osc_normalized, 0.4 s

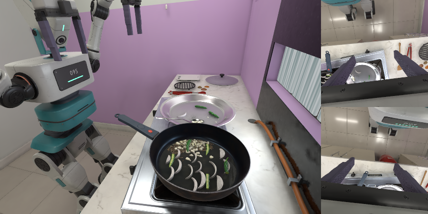R 284 -117 411, 2 2 -100, 2 100 2, 119. L 400 198 461, 1 -2 -100, -5 100 -2, 116. Camera 772 -614 487, -28 85 -45, 96 28 -6

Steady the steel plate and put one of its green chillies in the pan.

[0.179, 0.147, -0.200, 0.180, -0.179, -0.254, -0.61, 0.324, -0.108, -0.227, -0.140, -0.150, 0.510, -0.56]
